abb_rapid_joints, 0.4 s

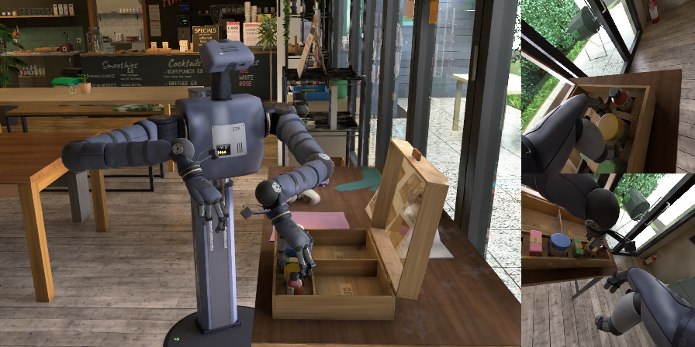R joints 86 63 -83 124 65 -67 45, 499 -198 183, 0 0 -100, 94 35 0, 51, tips 14 14 124, 24 79 125, 6 80 125, -10 40 66, -21 39 60. L joints 71 0 -76 63 30 -86 81, 664 -29 78, 2 0 -100, -94 -35 -2, 55, tips 15 -11 124, 24 -82 125, 7 -82 125, -10 -40 65, -22 -39 59. Torso joints 683. Base. Camera 1777 -603 743, -88 38 -30, 40 92 -2
T_ROB_R: MoveAbsJ [86.2,62.7,-82.6,123.9,65.3,-66.5,44.9], vmax, fine, tool0;
T_ROB_R: g_MoveTo 50.7;
T_ROB_R: Set_thumb [14.5,13.8,124.1];
T_ROB_R: Set_index [24.0,79.3,125.0];
T_ROB_R: Set_middle [6.2,79.6,125.2];
T_ROB_R: Set_ring [-9.8,39.8,65.7];
T_ROB_R: Set_little [-21.0,39.2,59.8];
T_ROB_L: MoveAbsJ [71.3,0.2,-76.1,62.7,29.6,-85.9,80.6], vmax, fine, tool0;
T_ROB_L: g_MoveTo 55.4;
T_ROB_L: Set_thumb [14.8,-11.2,124.1];
T_ROB_L: Set_index [24.1,-81.6,125.0];
T_ROB_L: Set_middle [6.6,-81.6,124.8];
T_ROB_L: Set_ring [-9.8,-40.3,65.0];
T_ROB_L: Set_little [-21.5,-38.7,59.5];
Set_torso [683.0];
Set_base [0.0,0.0,0.0];

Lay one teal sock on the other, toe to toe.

T_ROB_R: g_MoveTo 51.3;
T_ROB_R: Set_thumb [14.6,14.6,124.1];
T_ROB_R: Set_index [24.1,79.5,125.0];
T_ROB_R: Set_ring [-9.9,40.0,65.0];
T_ROB_R: Set_little [-21.1,39.2,59.5];
T_ROB_L: MoveAbsJ [72.0,0.2,-75.6,63.1,30.0,-86.8,80.2], vmax, fine, tool0;
T_ROB_L: g_MoveTo 55.7;
T_ROB_L: Set_thumb [14.8,-10.9,124.1];
T_ROB_L: Set_index [24.1,-81.8,125.0];
T_ROB_L: Set_middle [6.5,-81.8,124.9];
T_ROB_L: Set_ring [-9.9,-40.4,65.9];
T_ROB_L: Set_little [-21.4,-39.3,59.3];
Set_base [0.2,0.0,0.0];
